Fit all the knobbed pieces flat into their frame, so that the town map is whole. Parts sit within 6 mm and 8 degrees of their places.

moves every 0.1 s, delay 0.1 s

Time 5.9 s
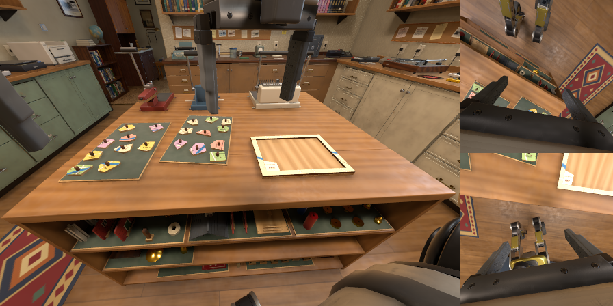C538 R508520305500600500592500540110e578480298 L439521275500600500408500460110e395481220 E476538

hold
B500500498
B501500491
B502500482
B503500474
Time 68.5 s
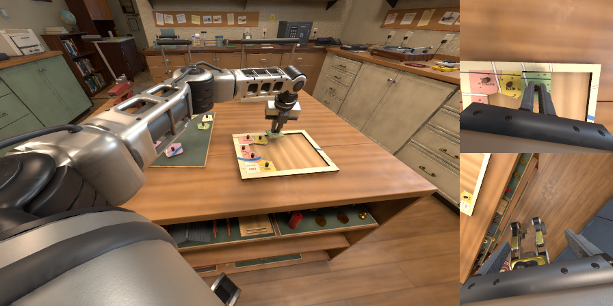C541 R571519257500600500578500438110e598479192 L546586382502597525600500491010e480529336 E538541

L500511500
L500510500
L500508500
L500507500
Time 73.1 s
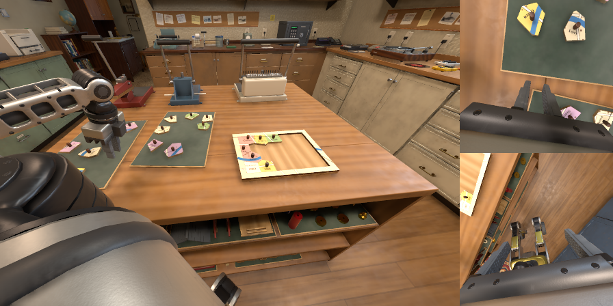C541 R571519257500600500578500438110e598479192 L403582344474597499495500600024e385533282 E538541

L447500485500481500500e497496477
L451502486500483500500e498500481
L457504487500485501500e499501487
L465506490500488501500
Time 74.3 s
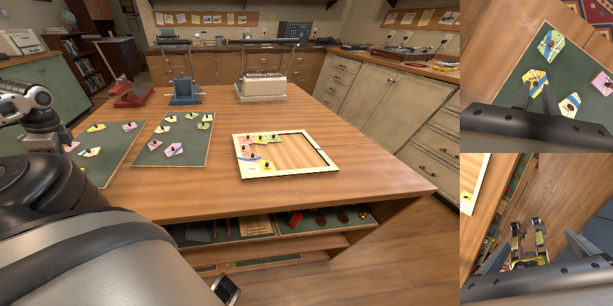C541 R571519257500600500578500438110e598479192 L369586334477597488455500589024e383531268 E538541

hold
hold
L500505499
L500510499
L499513499
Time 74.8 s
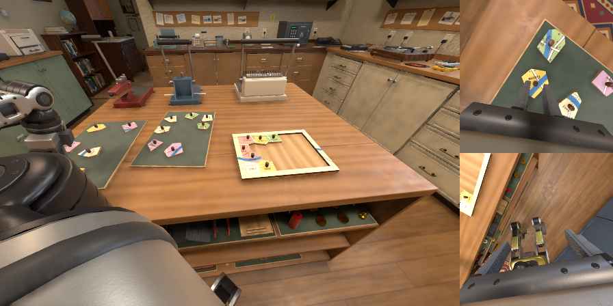C541 R571519257500600500578500438110e598479192 L369587334477597489456500590024e383531268 E538541

L499513500500501501500
L500510500
L500506500500500500500
hold
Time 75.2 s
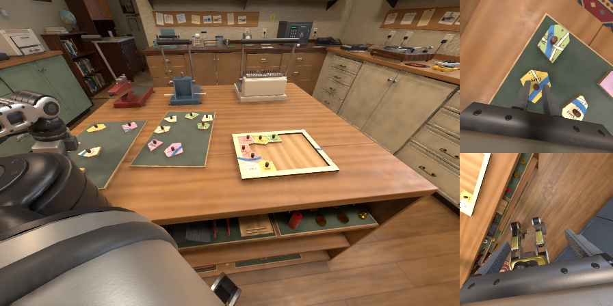C541 R571519257500600500578500438110e598479192 L369592334476596489456500590024e383531269 E538541

hold
L500500500500500500476
hold
hold
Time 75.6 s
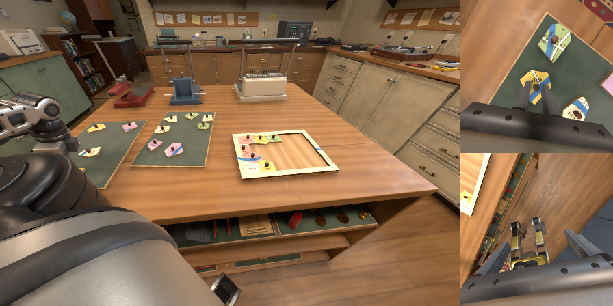C541 R571519257500600500578500438110e598479192 L369593334477597488456500590010e383532269 E538541

hold
L500499500
L500496500
L501492500
L503486500e500500499
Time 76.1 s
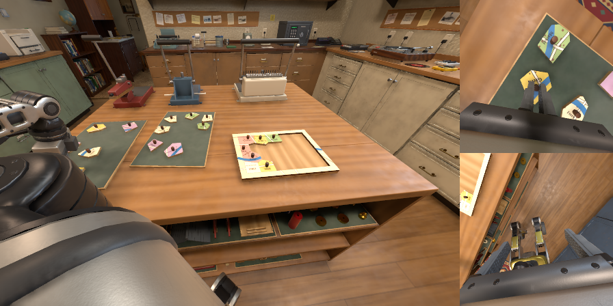C541 R571519257500600500578500438110e598479192 L369592334477597488456500590010e383531269 E538541

L507482501500499500500
L516482502500498500500
L527483503500496500500
L539486505500495500500e501489510
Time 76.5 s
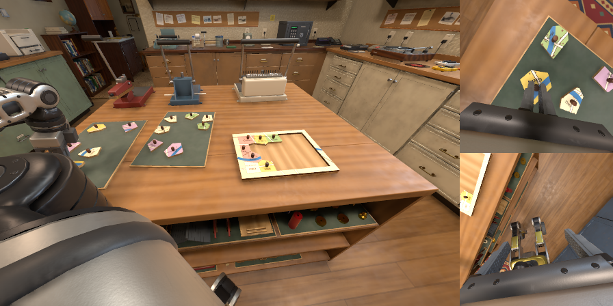C541 R571519257500600500578500438110e598479192 L375585335477597488454500589010e383531269 E538541

L547490506499494500500e501495516
L552495507499493500500
L554499508500492499500
L554501507500492499500
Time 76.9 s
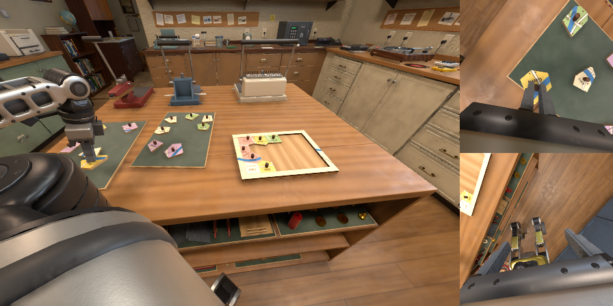C541 R571519257500600500578500438110e598479192 L396581338478596486446500584010e384530276 E538541

L554501507500493499500
L555500507500493500500e509506534
L555500507500492500500
L554500507500492499500
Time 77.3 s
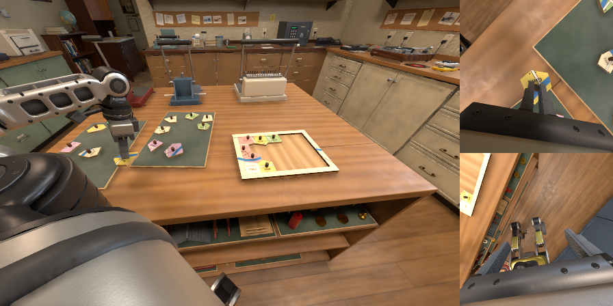C541 R571519257500600500578500438110e598479192 L420581340479596484437500577010e387530290 E538541

L554500507500492499500
L554500507500492500500
L554500507500493500500
L554500507500493499500
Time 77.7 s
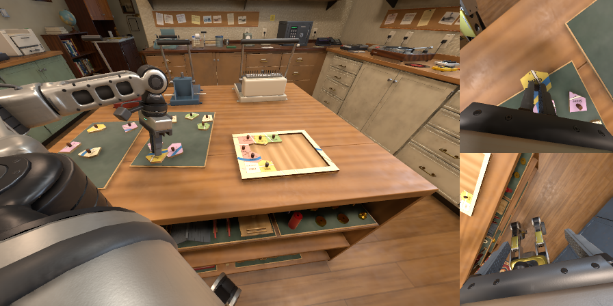C541 R571519257500600500578500438110e598479192 L444581343481596481428500569010e396531307 E538541

L554500507500492499500
L555500507500492500500
L555500508500493500500
L554500508500493499500
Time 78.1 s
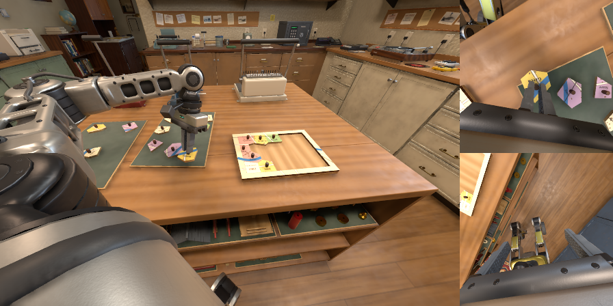C541 R571519257500600500578500438110e598479192 L468581346484596479421500561010e411532323 E538541

L554500507501492499500e541498525
L554501507501492500500e545497522
L554500507500493500500
L554500507500493499500
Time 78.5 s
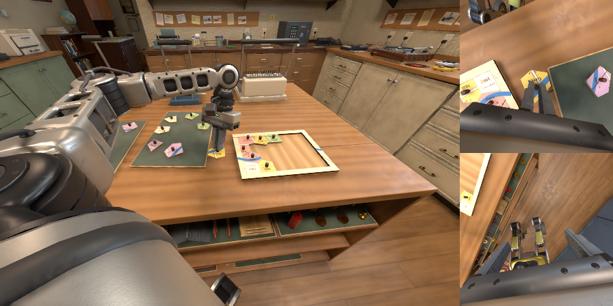C541 R571519257500600500578500438110e598479192 L493581350486596477414500551010e430531335 E538541

L554500507501493499500
L554500507501493500500
L553501507500493500500
L548502507500493499500
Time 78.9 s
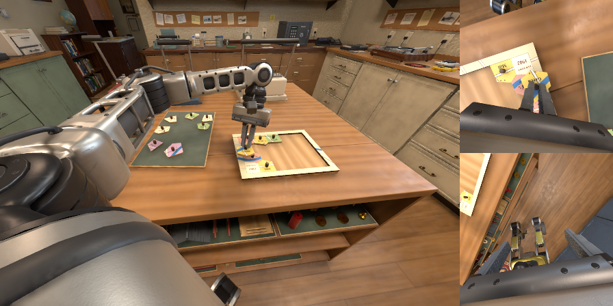C541 R571519257500600500578500438110e598479192 L517581353489596476409500541010e453532340 E538541

L541504506501494499500
L531505505501496500500
L522506503500498500500
L512507502500499499500e512498498
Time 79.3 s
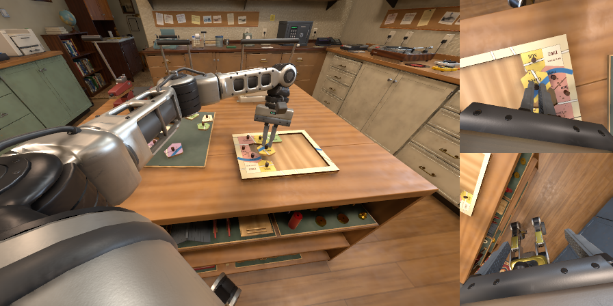C541 R571519257500600500578500438110e598479192 L533583355491596475406500534010e471533339 E538541

L506506502e505498499
L502504501500499500500e502502499
L501503500
L500502500
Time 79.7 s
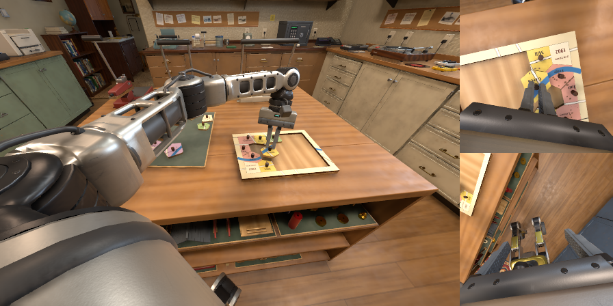C541 R571519257500600500578500438110e598479192 L536585355491596475405500533010e475533338 E538541

hold
hold
hold
L500503500501501500500
L500506500501502499500
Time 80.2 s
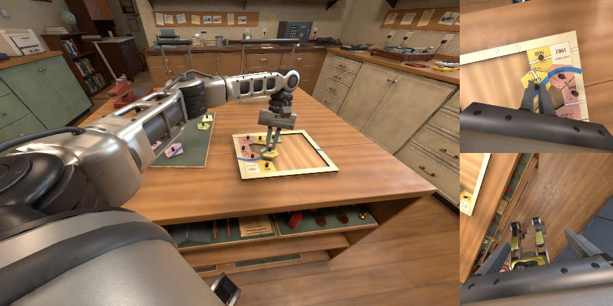C541 R571519257500600500578500438110e598479192 L536586355491596475406500533010e475534338 E538541

L500507500
L500505500501501500500
L500506500
L500507500
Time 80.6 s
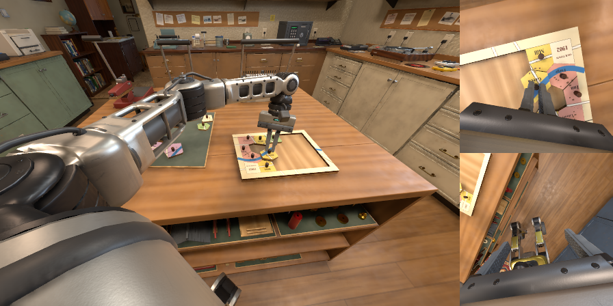C541 R571519257500600500578500438110e598479192 L536589355491597477406500535010e475535338 E538541

L500506500
L500504500
L500502500
L500501500
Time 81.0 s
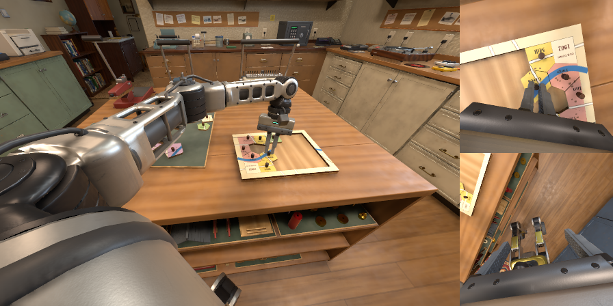C541 R571519257500600500578500438110e598479192 L536591355491597477406500535010e475536338 E538541

L500501500
hold
hold
L500501500500500500514
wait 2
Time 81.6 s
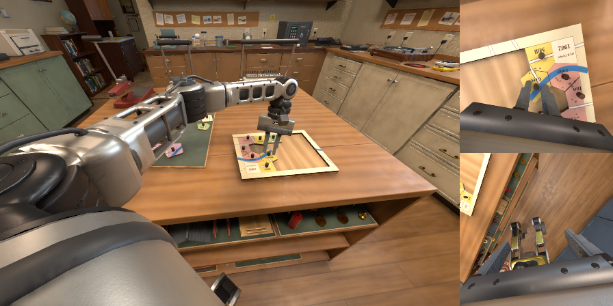C541 R571519257500600500578500438110e598479192 L536591355491597477406500535024e475536338 E538541

hold
L500498500
L500493500
L498487500500499500500
L496483499
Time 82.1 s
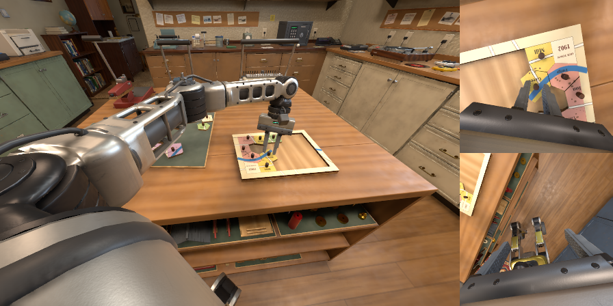C541 R571519257500600500578500438110e598479192 L536590355491597477406500535024e475536338 E538541

L489483498500498500500
L478484497500496500500
L467488495500494500500
L458493493501492500500e450496503
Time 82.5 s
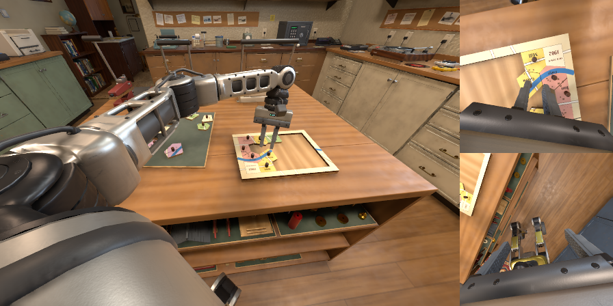C541 R571519257500600500578500438110e598479192 L530583354492597477405500532024e468533339 E538541

L451497492501491500500e444497499
L448499492500491500500e443499494
L447500492500491500500
L446500492500490500500
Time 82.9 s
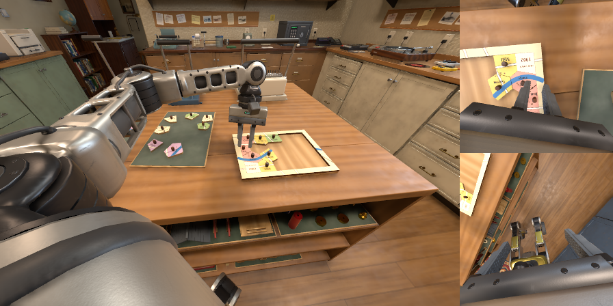C541 R571519257500600500578500438110e598479192 L510580351496597478402500519024e444531339 E538541

L446500492500490500500
L446500492501491500500
L446500491501491500500
L446500491500491501500
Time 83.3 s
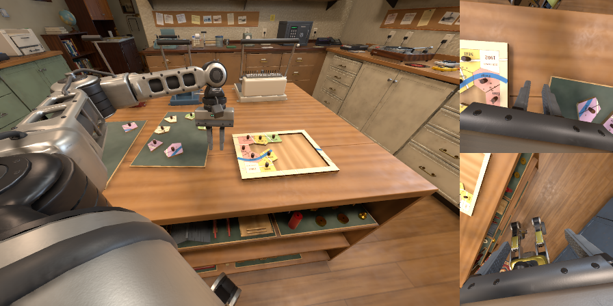C541 R571519257500600500578500438110e598479192 L486581348500598478400501504024e420532330 E538541

L447500492500490501500
L447500492500490500500
L446500492501491500500
L446500492501491501500
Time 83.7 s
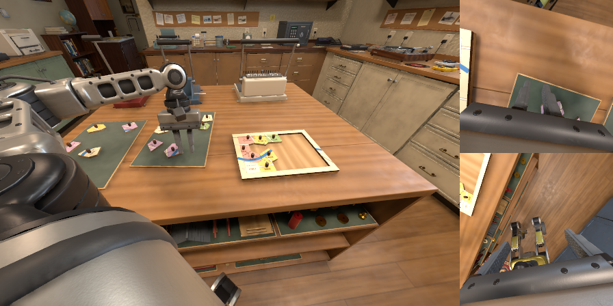C541 R571519257500600500578500438110e598479192 L462581344503598479401501489024e401531314 E538541

L447500492500491501500e474500459
L447500492500491501500e478502458
L446501492501490501500e482501458
L446501492501490501500e486499460
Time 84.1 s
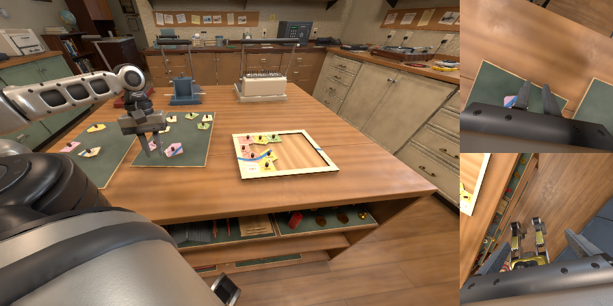C541 R571519257500600500578500438110e598479192 L438580340505598481403500475024e389530295 E538541

L447500492501491500500e490499464
L447500492501491501500e493499468
L446500492500490501500e495500472
L446500492500490501500
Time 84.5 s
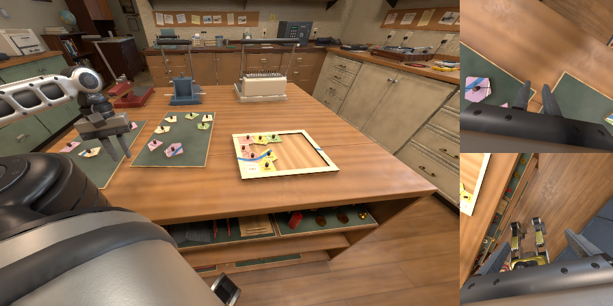C541 R571519257500600500578500438110e598479192 L415581337507598484408501461024e384530278 E538541

L447500492501491501500e498493478
L447500492501491501500e499488483
Re500502500 L446500492501490501500e500490488
L446500492501490501500
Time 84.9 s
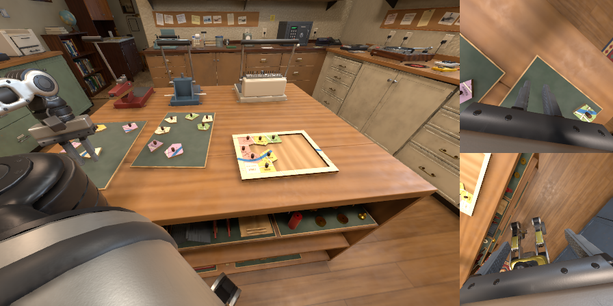C541 R571520257500600500578500438110e598480192 L391582333509599486415500448024e383529269 E538541

L446499492501491501500
L447499492501491501500
L450504493500491501500
L456510494500492501500
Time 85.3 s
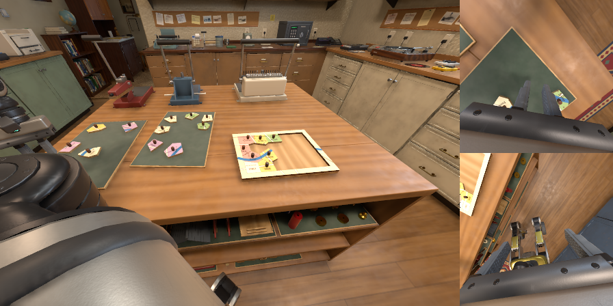C541 R571519257500600500578500438110e598479192 L366580330511599489423501436024e383526267 E538541

L464512495501494501500
L474510497501496501500
L484507499500497501500
L491506500
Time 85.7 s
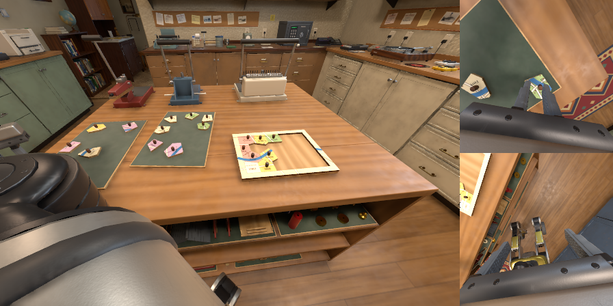C541 R571519257500600500578500438110e598479192 L350585327511599490430501429024e384528272 E538541

L496504500500499501500
L499502500
L500501500
hold
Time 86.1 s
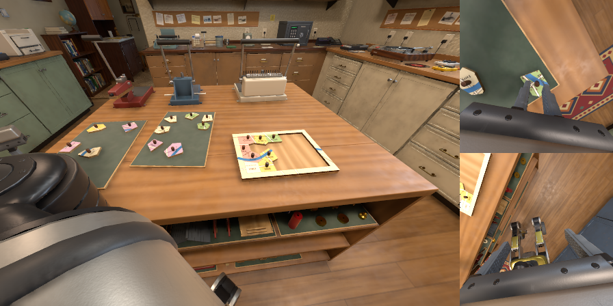C541 R571519257500600500578500438110e598479192 L348586327510599490431500427024e384528273 E538541

hold
L500506500
L500511499
L499513499500501500500
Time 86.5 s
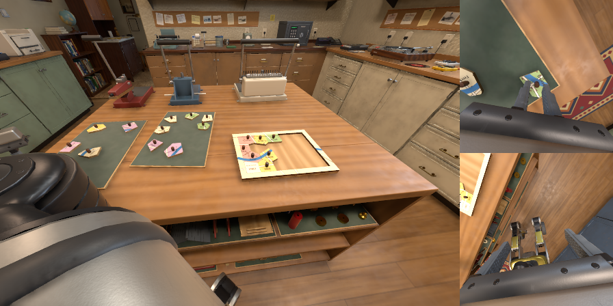C541 R571519257500600500578500438110e598479192 L348588327510599490431500427024e384529273 E538541

L499513499
L500510500
L500506500500500500476
L500503500
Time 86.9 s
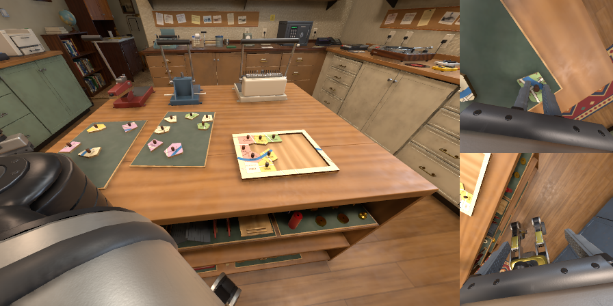C541 R571519257500600500578500438110e598479192 L347593327510599490431500428024e384531273 E538541

hold
hold
hold
hold
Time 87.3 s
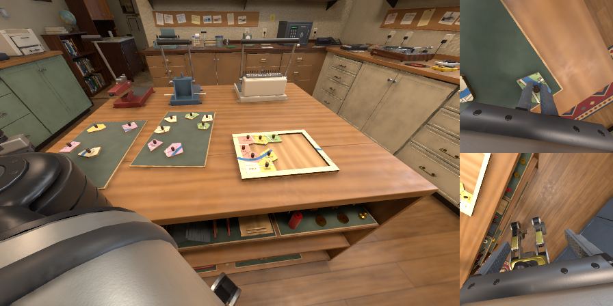C541 R571519257500600500578500438110e598479192 L347594327510599490431500428010e384531273 E538541

L500499500
L500496500
L500492500
L503486501
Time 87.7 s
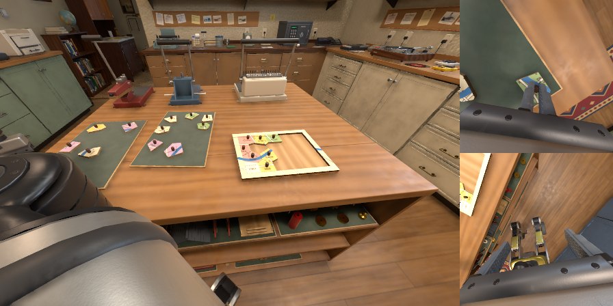C541 R571519257500600500578500438110e598479192 L347592327510599490431500428010e384531273 E538541

L508481502
L520481504
L532483507500499500500
L546487510
